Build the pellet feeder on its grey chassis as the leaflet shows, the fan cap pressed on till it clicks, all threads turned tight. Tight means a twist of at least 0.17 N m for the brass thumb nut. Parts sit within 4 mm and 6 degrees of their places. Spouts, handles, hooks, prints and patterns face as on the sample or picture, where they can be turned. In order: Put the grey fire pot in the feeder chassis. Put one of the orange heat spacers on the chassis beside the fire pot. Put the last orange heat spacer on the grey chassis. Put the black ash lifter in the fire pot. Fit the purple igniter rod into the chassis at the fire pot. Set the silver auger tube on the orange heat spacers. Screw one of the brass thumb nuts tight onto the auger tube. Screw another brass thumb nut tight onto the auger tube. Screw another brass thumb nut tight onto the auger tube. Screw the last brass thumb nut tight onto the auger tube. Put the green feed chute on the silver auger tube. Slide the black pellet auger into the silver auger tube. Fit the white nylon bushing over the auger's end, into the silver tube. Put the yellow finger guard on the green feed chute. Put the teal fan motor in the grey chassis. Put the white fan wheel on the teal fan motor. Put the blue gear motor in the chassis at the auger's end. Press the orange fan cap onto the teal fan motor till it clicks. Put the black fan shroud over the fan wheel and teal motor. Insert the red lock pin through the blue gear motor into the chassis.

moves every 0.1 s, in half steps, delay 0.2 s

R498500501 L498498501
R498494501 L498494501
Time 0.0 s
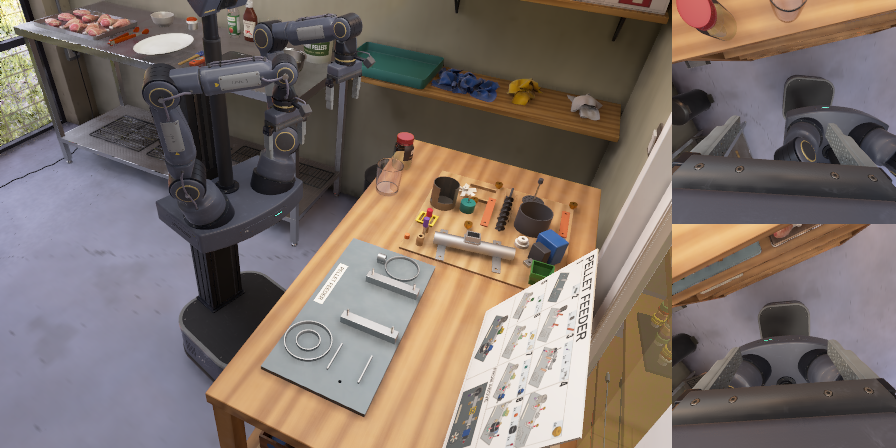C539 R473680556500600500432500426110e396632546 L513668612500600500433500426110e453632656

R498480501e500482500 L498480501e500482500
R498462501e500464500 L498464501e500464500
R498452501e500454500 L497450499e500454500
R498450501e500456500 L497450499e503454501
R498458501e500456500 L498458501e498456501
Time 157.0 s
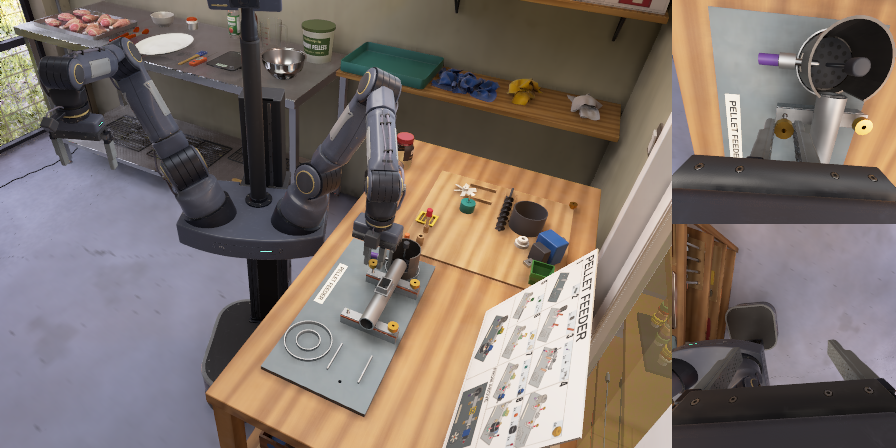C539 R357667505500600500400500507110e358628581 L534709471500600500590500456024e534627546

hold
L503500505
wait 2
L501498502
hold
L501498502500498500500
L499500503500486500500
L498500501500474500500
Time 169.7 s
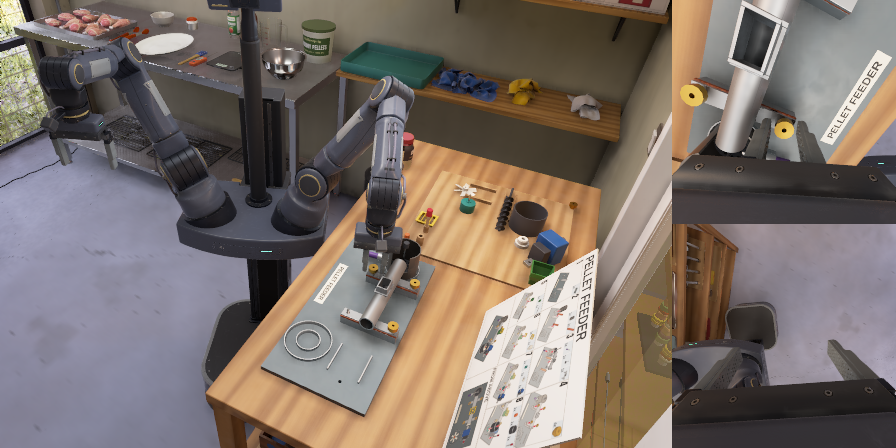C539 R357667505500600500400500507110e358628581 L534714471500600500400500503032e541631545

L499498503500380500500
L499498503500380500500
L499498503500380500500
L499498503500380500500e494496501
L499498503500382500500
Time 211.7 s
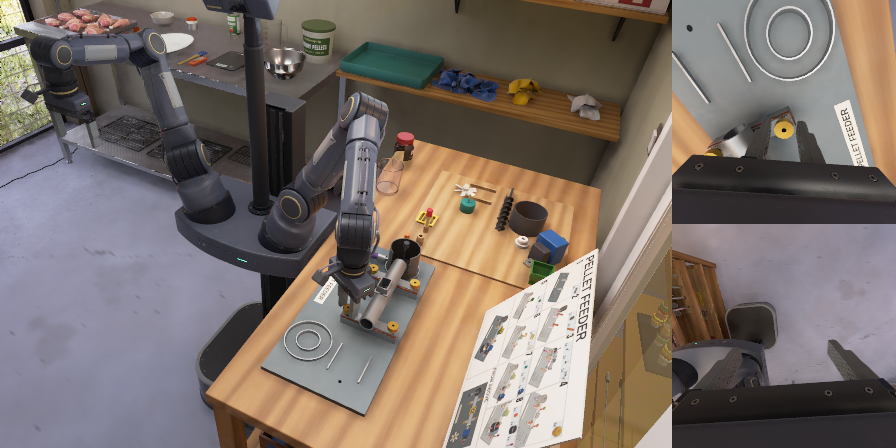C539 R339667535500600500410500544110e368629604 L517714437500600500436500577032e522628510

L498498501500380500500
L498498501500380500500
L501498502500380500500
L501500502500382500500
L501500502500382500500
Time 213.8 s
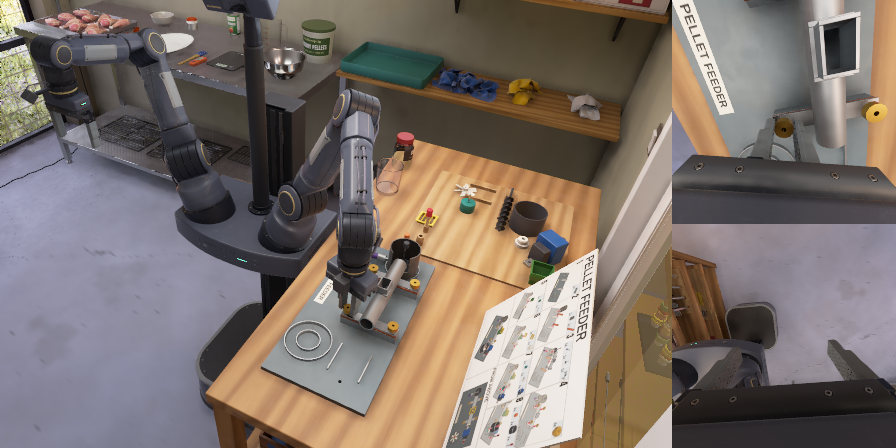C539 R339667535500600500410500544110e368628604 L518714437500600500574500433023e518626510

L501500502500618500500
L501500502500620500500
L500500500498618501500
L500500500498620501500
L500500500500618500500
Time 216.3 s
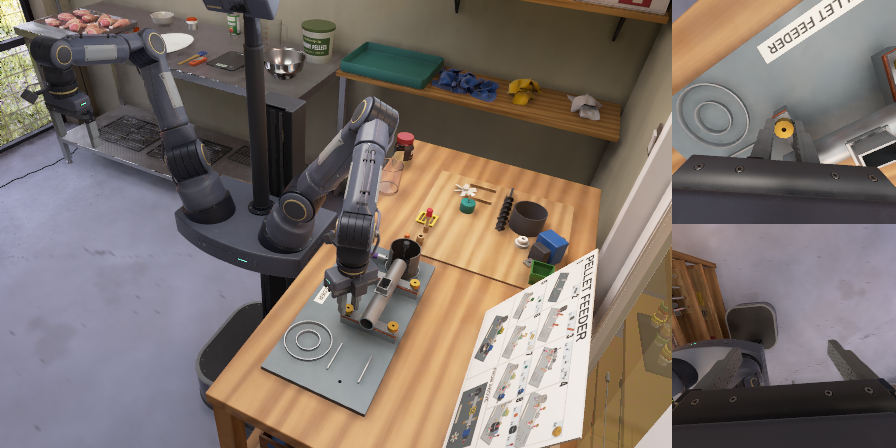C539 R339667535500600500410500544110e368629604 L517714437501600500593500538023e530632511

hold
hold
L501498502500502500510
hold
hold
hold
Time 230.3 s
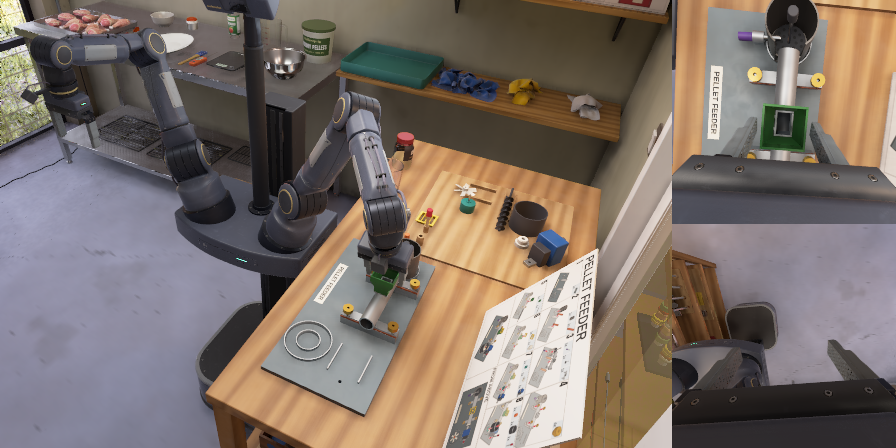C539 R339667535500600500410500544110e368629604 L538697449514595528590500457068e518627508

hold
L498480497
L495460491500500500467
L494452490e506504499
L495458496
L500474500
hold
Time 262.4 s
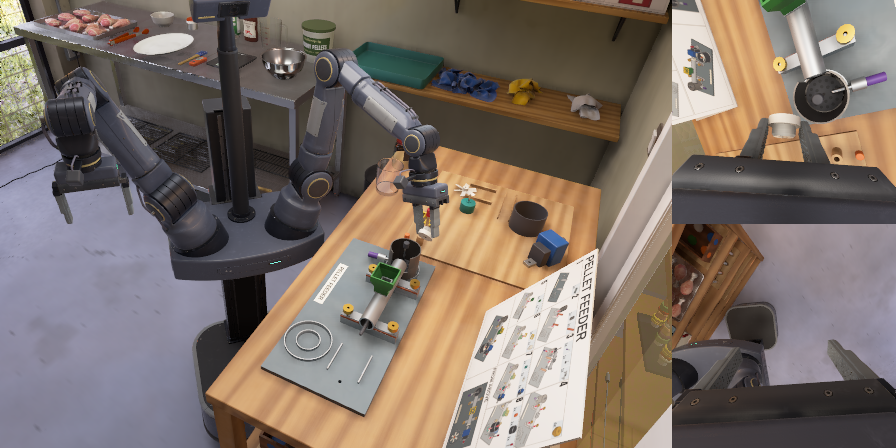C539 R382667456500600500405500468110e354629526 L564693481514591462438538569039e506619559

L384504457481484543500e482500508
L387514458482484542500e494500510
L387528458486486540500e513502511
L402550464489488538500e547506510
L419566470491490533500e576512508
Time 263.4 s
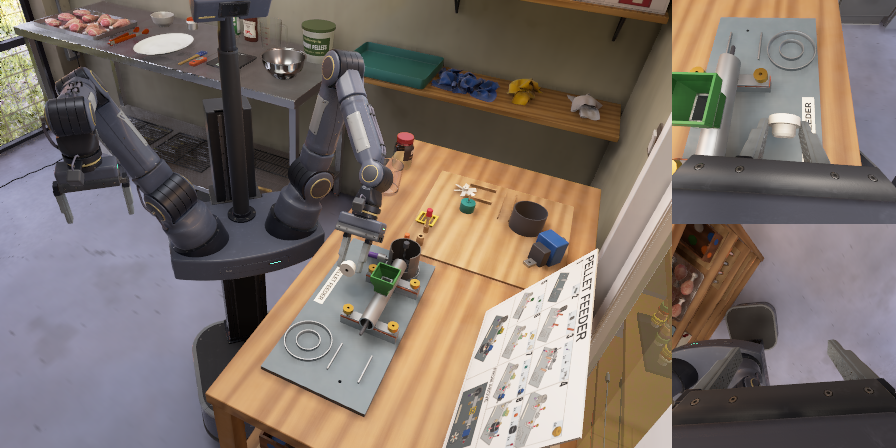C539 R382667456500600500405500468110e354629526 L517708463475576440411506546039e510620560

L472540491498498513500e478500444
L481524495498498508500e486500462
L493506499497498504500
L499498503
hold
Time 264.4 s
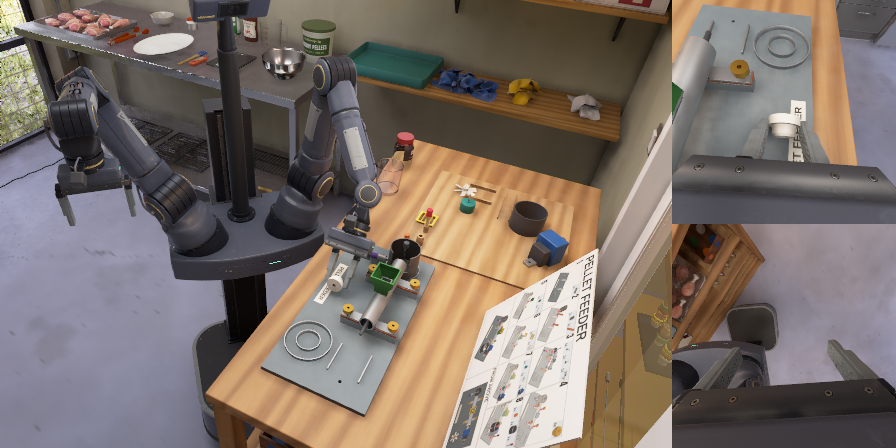C539 R385668454500600499406500467110e355628525 L511718460470573439410500543039e505619546

R547516474494496494460 L499508503
R520506491498498497460
R502498503499500498460
R500498504498500501460
R499498503500500500460
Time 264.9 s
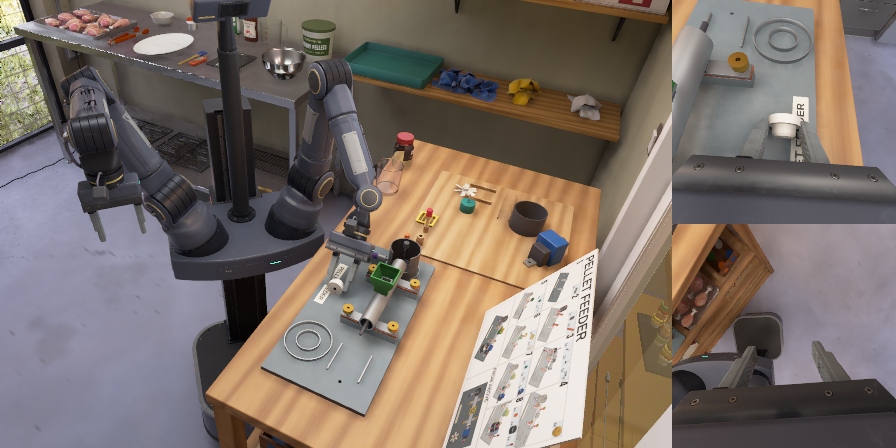C539 R396673447504600496407502464067e360625520 L511721460471574439410500543039e502620542

R499498503500500500460
R499498503500500500470
hold
hold
L499502503502500499511
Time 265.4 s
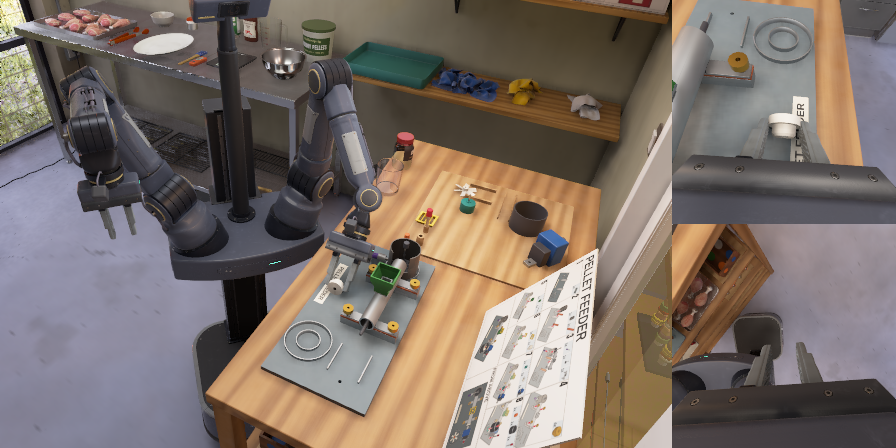C539 R395672448504600495407502464025e360626521 L511721460471574439410500543039e502620542

hold
hold
hold
hold
hold
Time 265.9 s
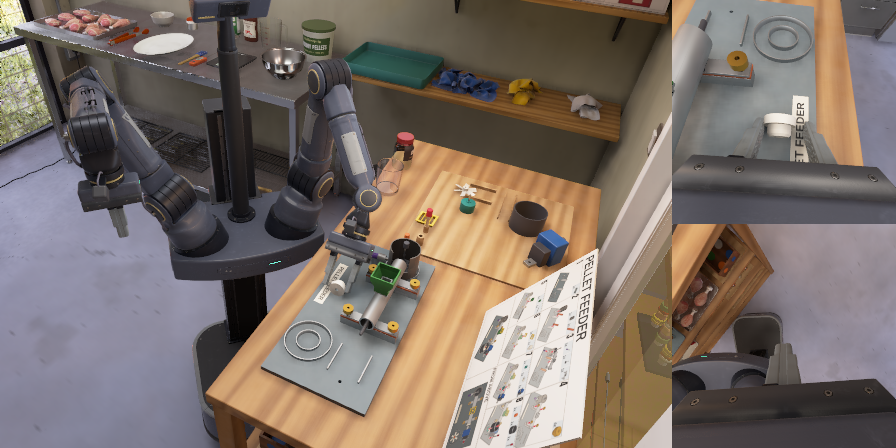C539 R396672448504600495407502464000e360626520 L511721460471574440410500543050e502620542

R513504495497498499500 L500500500505500497500
R544514476495496496500 L499502498517500493500e446502469
R569524459492494493500 L496504493529500486500
R581528452492494493500 L492506491539502480500e382518433
R579528453489494492500 L495506491539500480500e389528434
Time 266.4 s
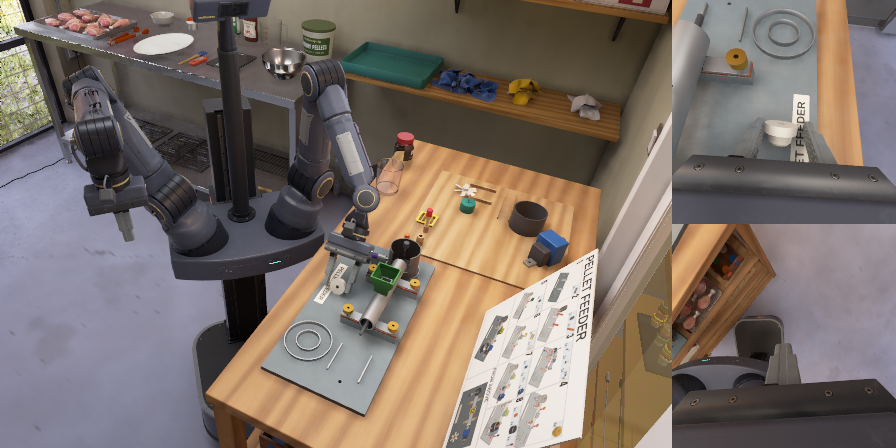C539 R401674444506600493408503462000e362625519 L511721460474580446410500543050e498620539

R579526453489492492500 L497504495534500483500
R567520465492494493500 L497502499524500489500
R539510483 L498500501510500494500
hold
hold
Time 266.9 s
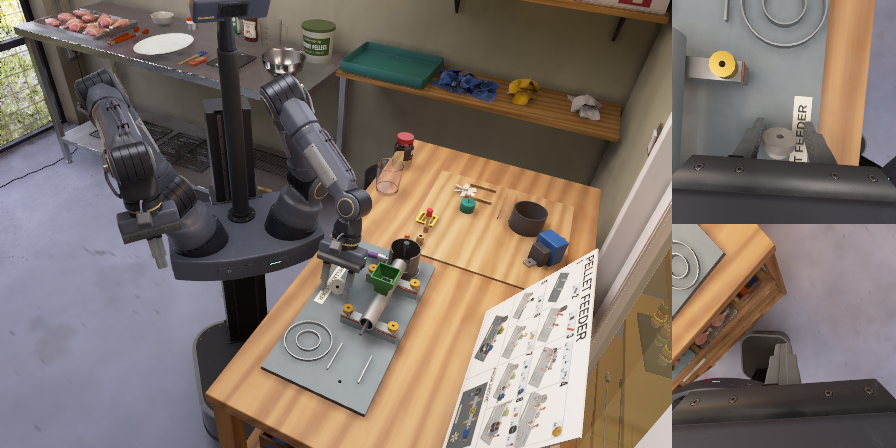C539 R420681433512598487410505457000e374622510 L510723458486595471410500543050e474625525

L501498502500500500500
hold
hold
hold
hold
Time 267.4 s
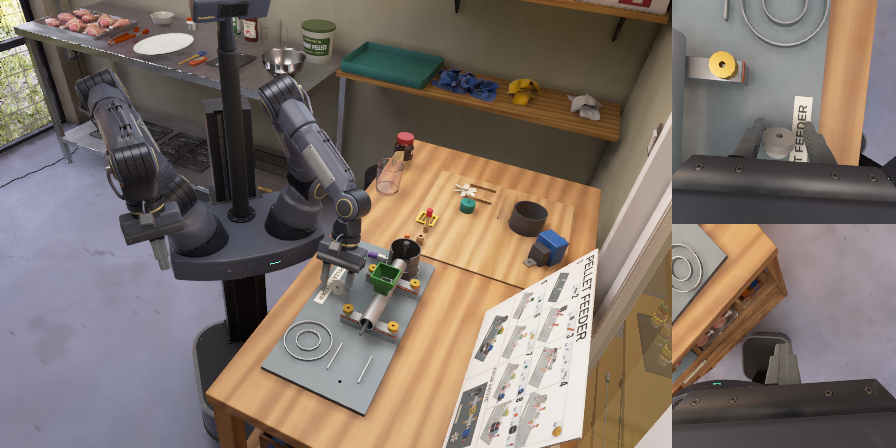C539 R420681433512598486410505457000e375622509 L510722458486595471410500543050e473626525

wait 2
R531510485496496497500 L505498502497504502500
R558518468493494495500 L511496499495508503500
R550516474494496497500
R520506491
hold
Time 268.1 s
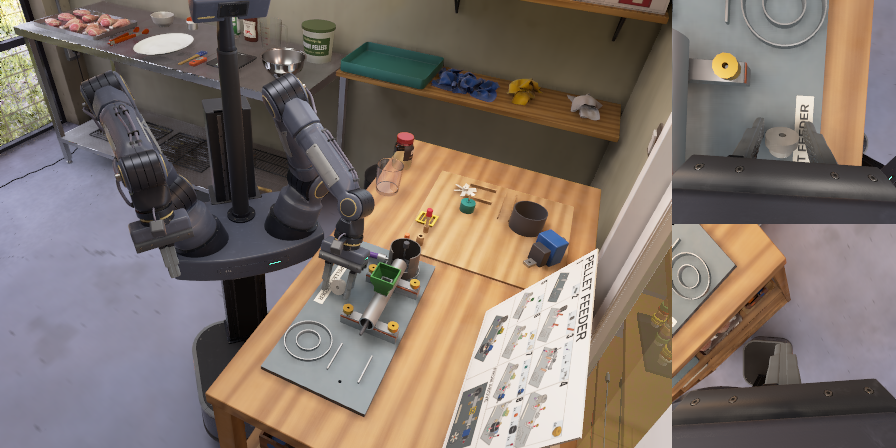C539 R427684428515598484411506454000e378621507 L511722457484594469411500546050e476625525

hold
R499498503 L501498502498500501460
L501500502498502501460
L501500502500500500460
hold
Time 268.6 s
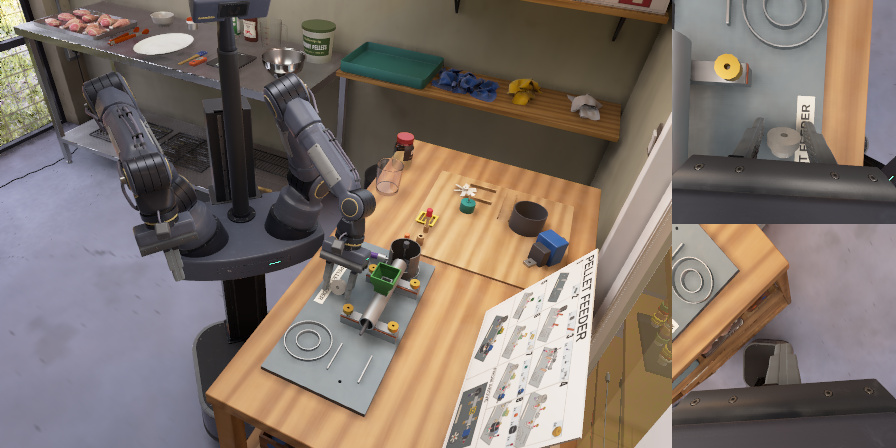C539 R428684428515597483411506454000e380621506 L511722457484594469411500546050e476625525

L499498503499500498460
L499498503500500500490
R504500500 L499496503500500500490
R531510482496496497500 L501488502500500500490
R561520466493494495500 L502480503
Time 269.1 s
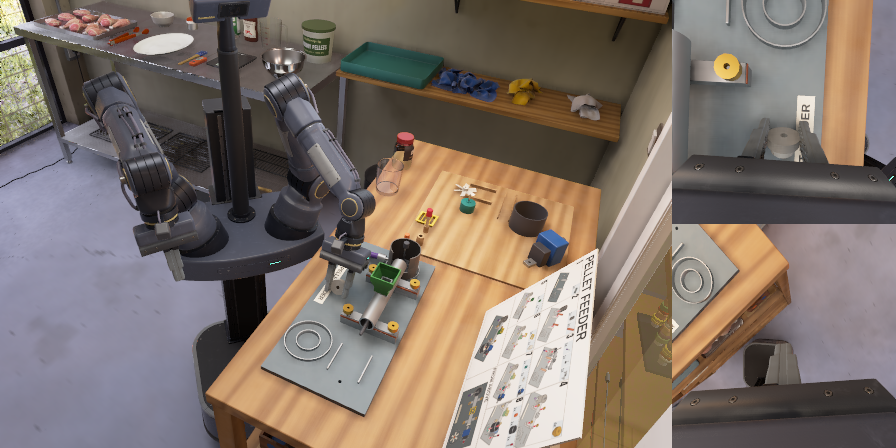C539 R428684428515597483411506454000e380621506 L511722457484594469411500546036e476625525

R580526455490494494500 L502476503
R577524457490494494500 L499478503
R548514475 L498484501
R517504493496498497500
L499498503
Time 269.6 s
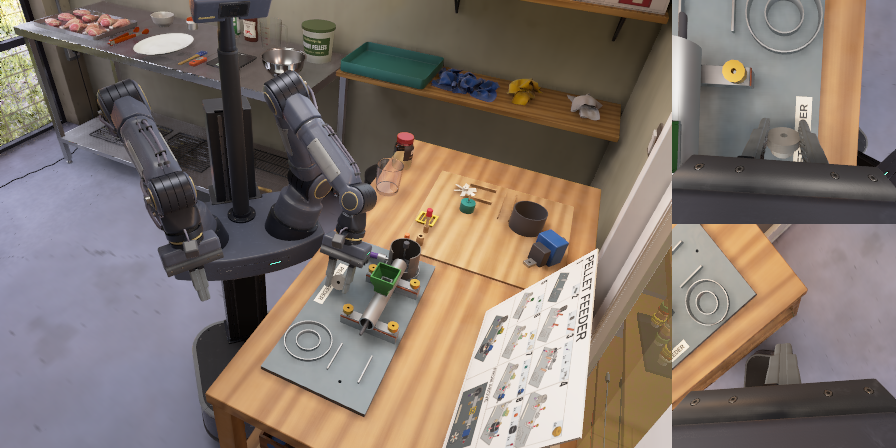C539 R444690419519596478414506450000e390622498 L511717457484594469411500546036e476624527

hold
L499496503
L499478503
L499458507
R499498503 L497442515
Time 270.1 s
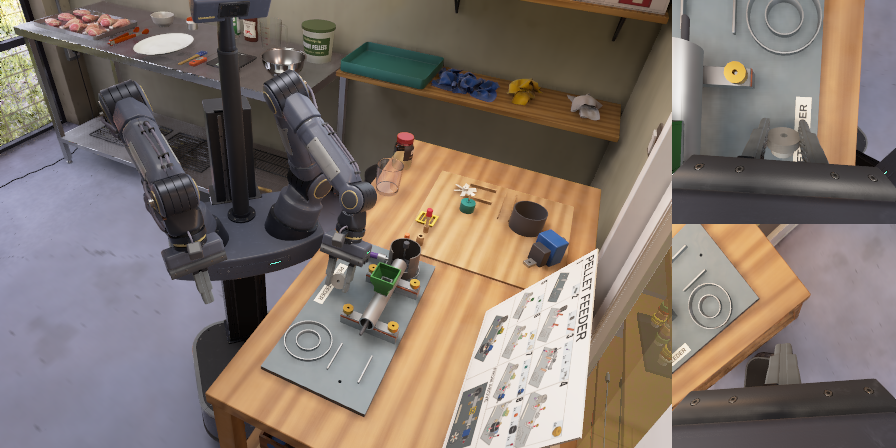C539 R444690418520595477414506449000e391622497 L511717457484594469411500546036e476624528

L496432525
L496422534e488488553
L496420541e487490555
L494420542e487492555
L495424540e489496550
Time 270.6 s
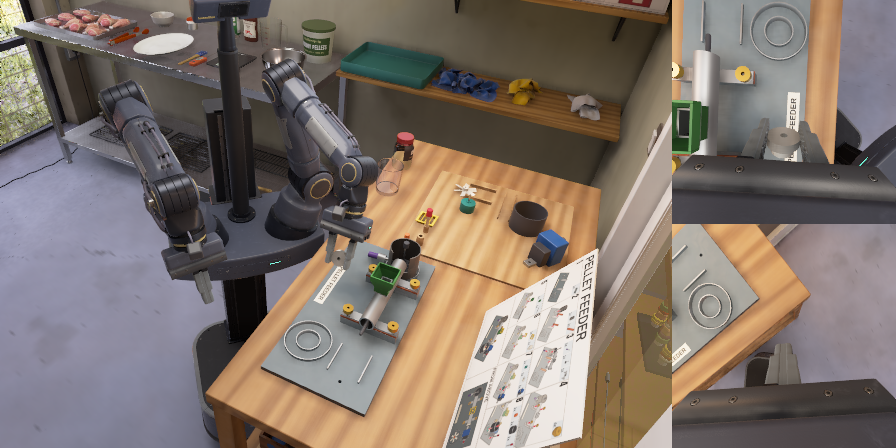C539 R444690418520595477414506449000e391622497 L511700463484594469411501546037e474621538

L495438532e491498537
L498454524e493500525
L499476514
hold
hold
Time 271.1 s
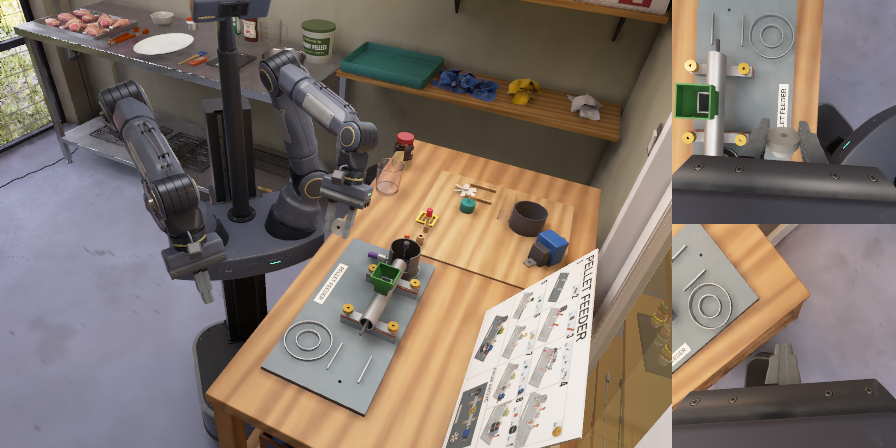C539 R444690418520595477414506449000e391622497 L509684470484594469411501546036e471620550

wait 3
L499496503
L498486505
L500474509502502499500e513496515
L503462514e525492525
L507454517502500499500e535492531
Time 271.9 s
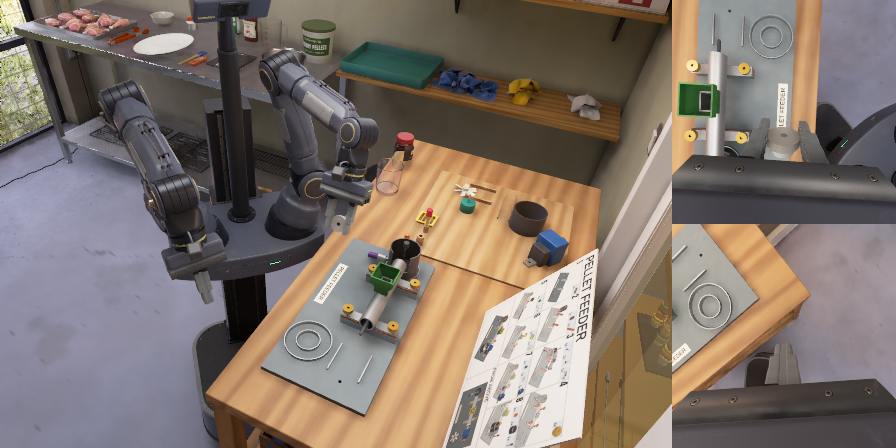C539 R444690418520595477414506449000e391622497 L509682471484594469411500547036e471620551

L509450520502500499500e542492534
L512450521503500498500e553492537
L515456519503500498500e564494537
L516462516503498498500e575496536
L518470515e583500534
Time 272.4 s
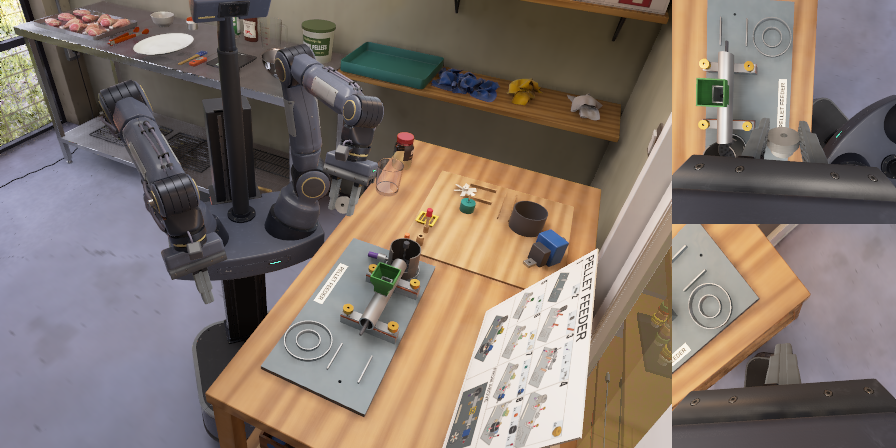C539 R444690418520595477414506449000e391622497 L512671475485595471412500547036e480618559

L519474513503500498500e590504530
L518482508503500498500e592510522
L516486505e586514514
L515492503502498499500e572514505
L514494501e559512499
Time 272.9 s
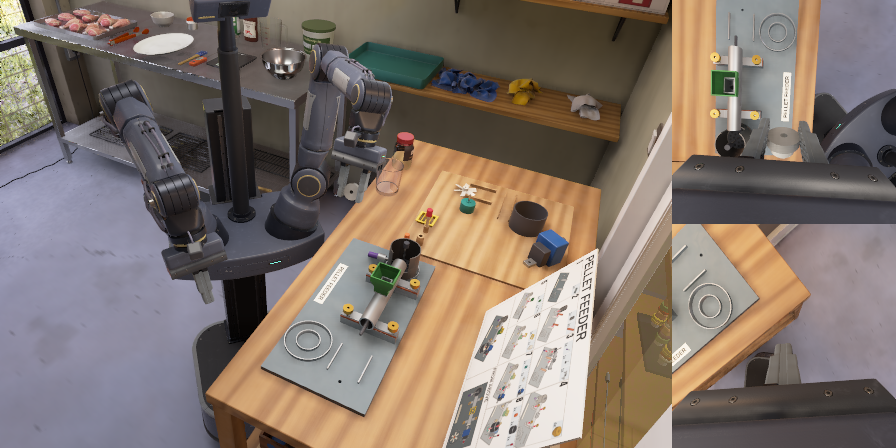C539 R444690418520595477414506449000e391622497 L516664477486596474411500546036e501619567

L515498498503498498500e549512493
L515500494e542510488
L516504491503498498500
L514508488
L512514484502500499500e527506478
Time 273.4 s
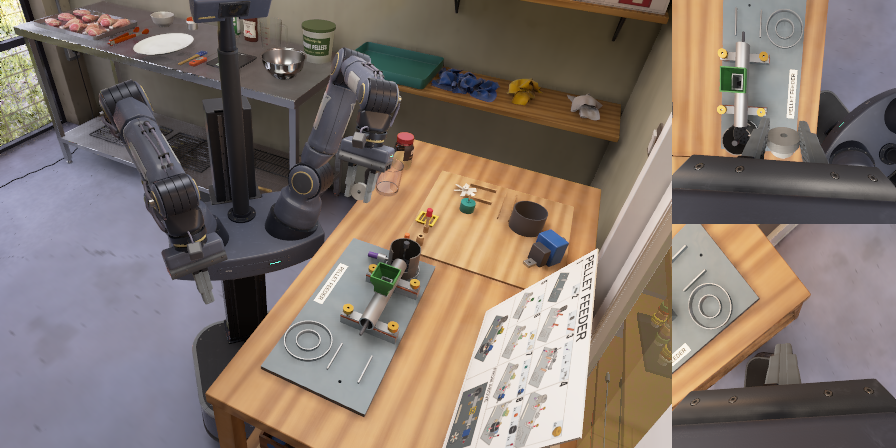C539 R444690418520595477414506449000e391622497 L521664476488596476411500545036e515622567

L508516477503500498500e521506472
L505520472e517504465
L500524468503498498500e514504464
L498530464503498498500e511502462
L493532463e506502458
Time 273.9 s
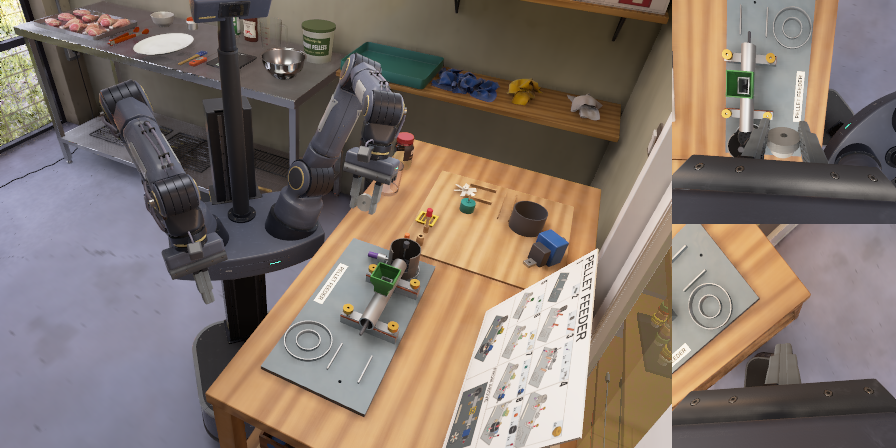C539 R444690418520595477414506449000e391622497 L524668470489597478410500545036e522624561

L487532461503500498500e501502456
L482532460e497502454
L478530462503500496500e493502456
L477530463e490502458
L474526466502502499500e487500457
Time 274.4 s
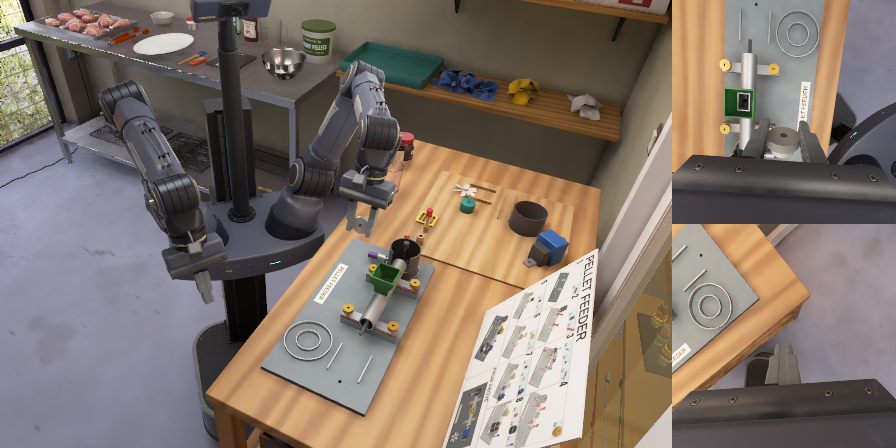C539 R444690418520595477414506449000e391622497 L521677460490598482410499544036e523624550

L474522471502502499500e487500461
L476518474502500499500e486500467
L478516478502500499500e488502470
L482510485e489502476
L488506491e491502484
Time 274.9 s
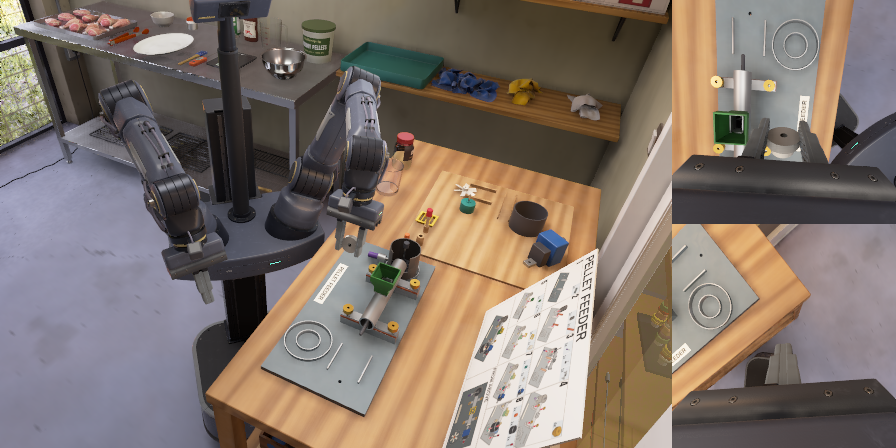C539 R444690418520595477414506449000e391622497 L515683451492598484410500544036e520624540

L494502497
hold
hold
R530510483495498498500 L502510483503500498500
R562520463491494496500 L506524462505500497500
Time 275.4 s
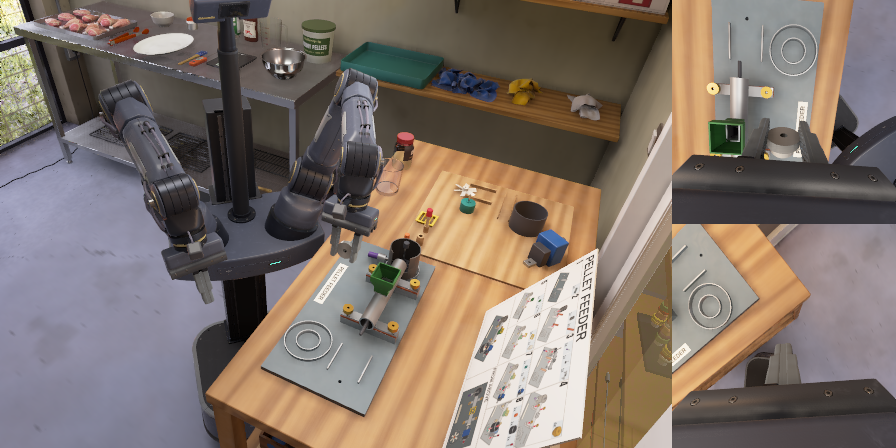C539 R444690418520595477414506449000e391622497 L513684449492598484411500545036e518625537

R580528450490492494500 L512540436507500496500
R580528450490494494500 L516546422509498495500
R577526454490494494500 L516548418510498494500
R578524456490494494500 L513550417509498495500
R576524455487494493500 L514550414509498495500
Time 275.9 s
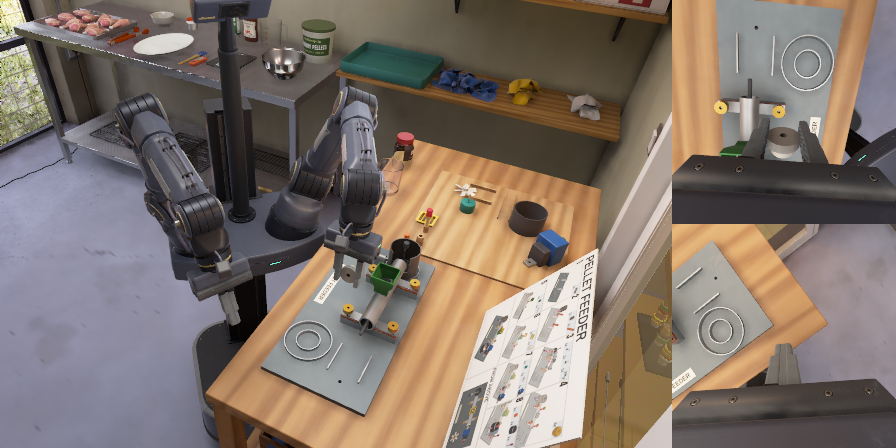C539 R461696408524593472417505445000e401625490 L516693435495599490410499544036e517630522

R576524455487494493500 L513552417509498495500
R578526456488494495500 L512562427509498495500
R576526455490494494500 L512568443506500494500
R578524456488494495500 L508564466503500496500
R571522458488494495500 L503548485
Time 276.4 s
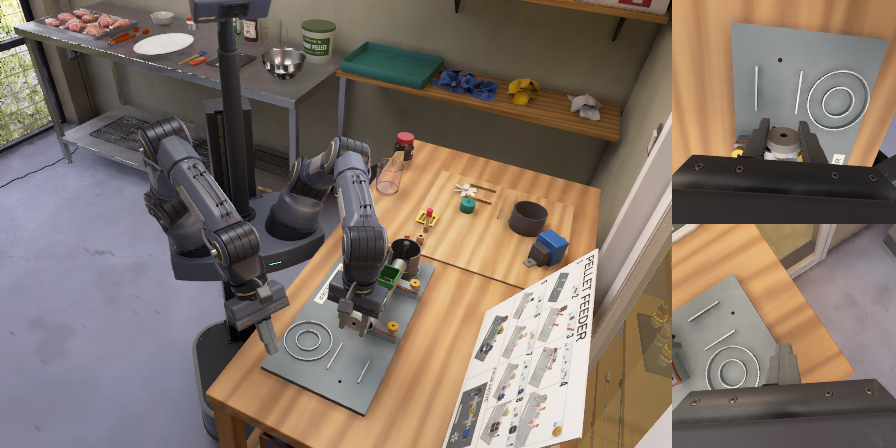C539 R481703396530589465420503440000e415633479 L519707414499600499410499543036e513648495

R548514475 L500524496
R516504491496498497500 L498508501500500500500
hold
hold
hold
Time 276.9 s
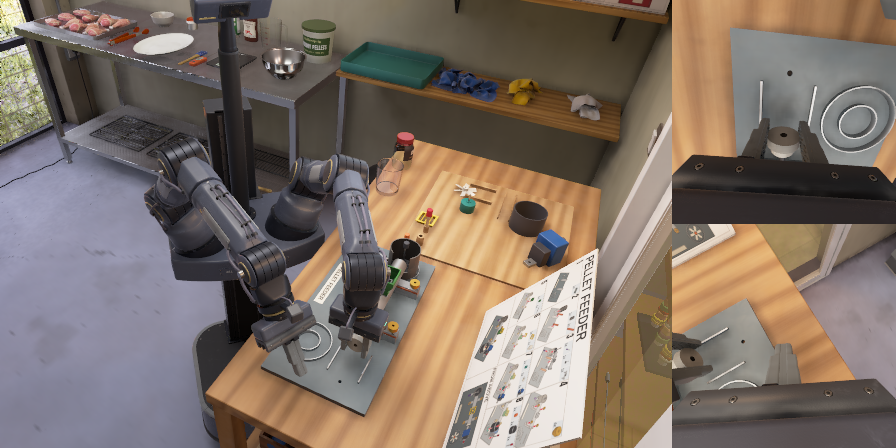C539 R493707389534585461422502437000e425642473 L520716410500600500410500543036e513656489

hold
R531510482496498497500
R559520467491496496500
R566524463491496496500
R551514472492496498500
R524506486
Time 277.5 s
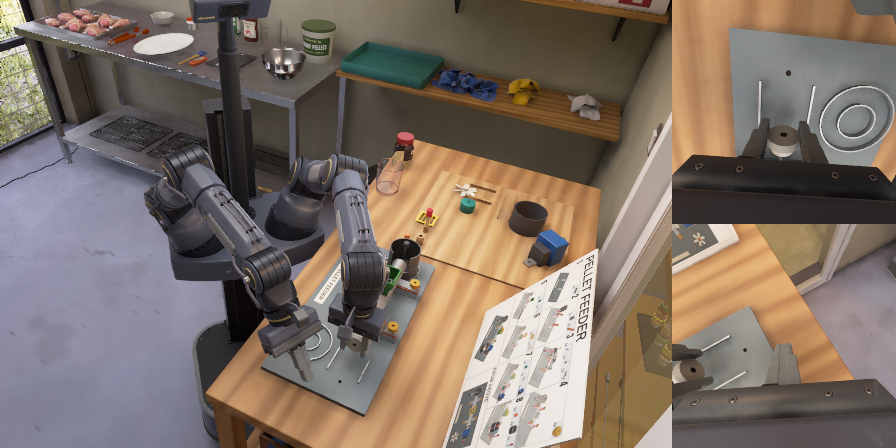C539 R499709385536584459423501436000e429646470 L520716411500600500410500543036e513656489

hold
R497498502499500498500
hold
R498498501
hold
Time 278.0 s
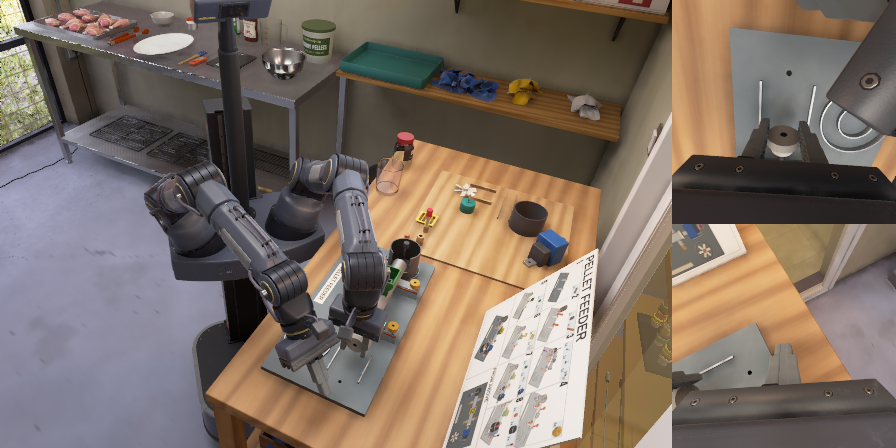C539 R506711381537582457424500435000e434652467 L520716410500600500410500543036e513656489

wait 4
R497498502
hold
hold
hold
R504508511 L500498509509500495500
R509518520 L504498516517500493500
R512522525 L504498519515500494500
R512522525 L507500521
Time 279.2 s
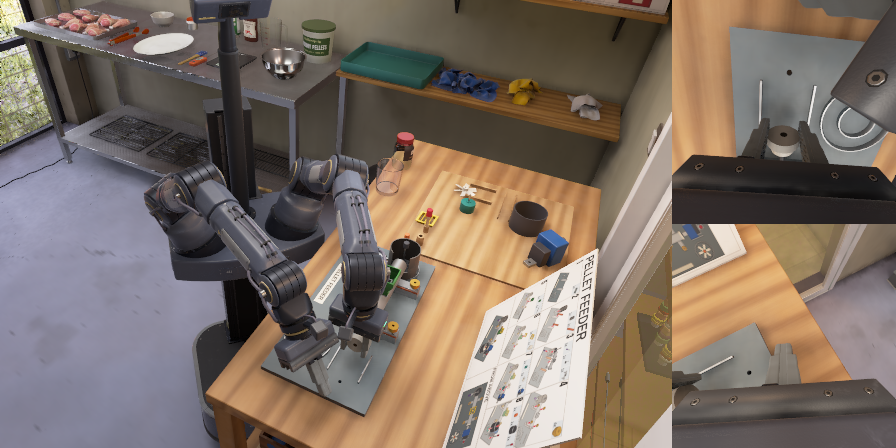C539 R506712382538582457424500435000e434652467 L521716411501600502410500543036e512657488

R514524529 L507498521
R513524527 L508498523
R512524525 L508500523
R510524522 L507498521
R506522515 L506498519
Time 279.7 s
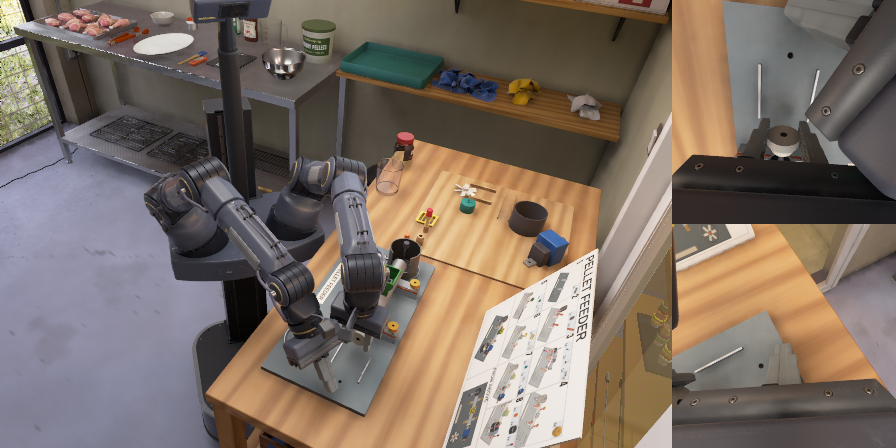C539 R509718388538582457424500435000e436651470 L522716415503600509410499543036e512656489

R502520508 L506498519
R499516503 L507498517
R497520504 L506498515
R497522504
hold
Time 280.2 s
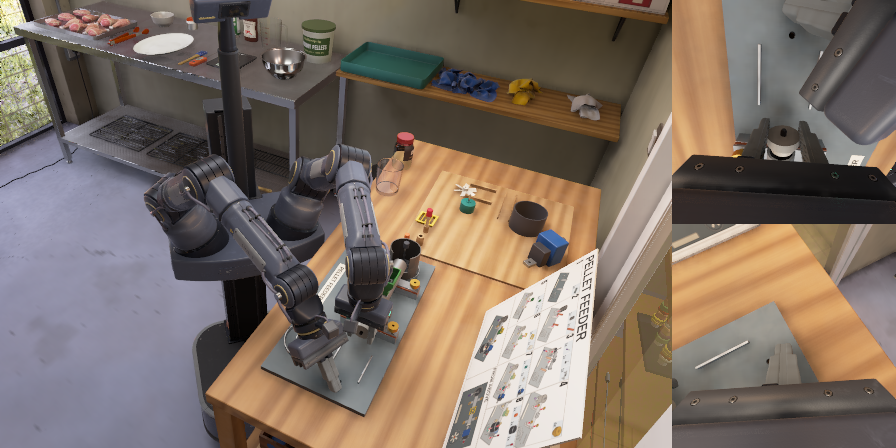C539 R511722390538581456424500435000e438651471 L525716420503600508410499543036e514651493

hold
hold
hold
R498522501 L501498506
R497522499 L504498511
R496522497 L507498517
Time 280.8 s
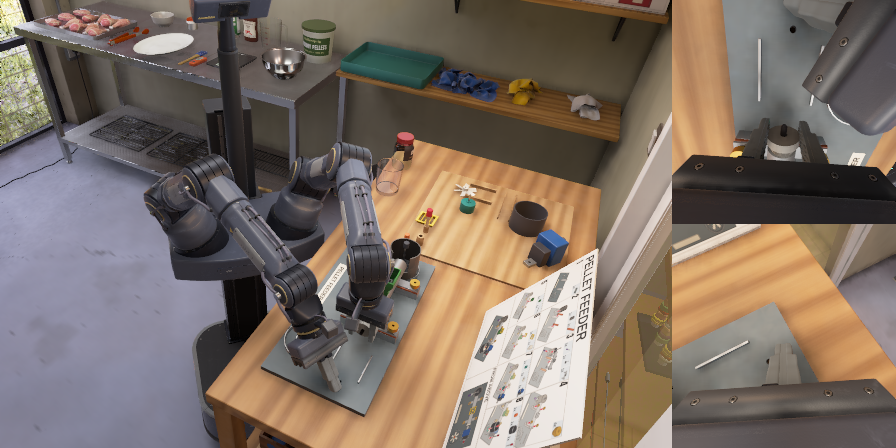C539 R511722390539581455424500435000e438651471 L525716421503600509410499543036e515651493

R495522496 L508500518502500499500
L507500517
R494522494 L506500515
L506500515
hold
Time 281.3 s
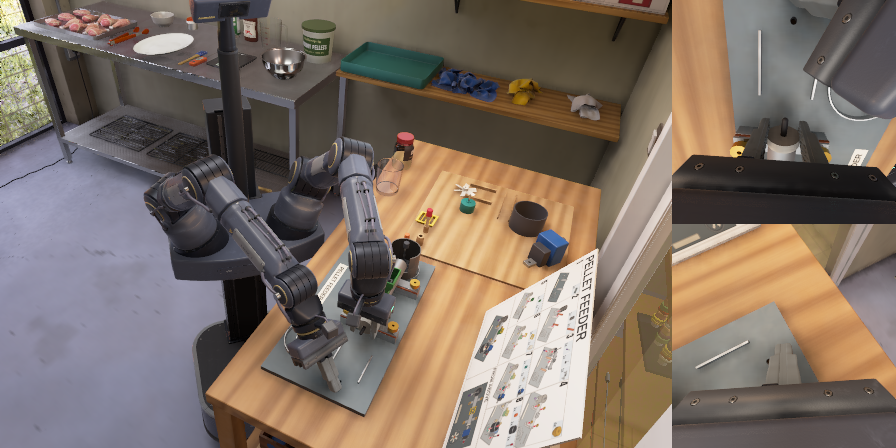C539 R511722390539581456425501434000e437651471 L526716423504600508410500543036e516649496

L506500515
hold
R494522494
R496522497 L502500508
R497522502 L499500503
R497522504 L498500501
hold
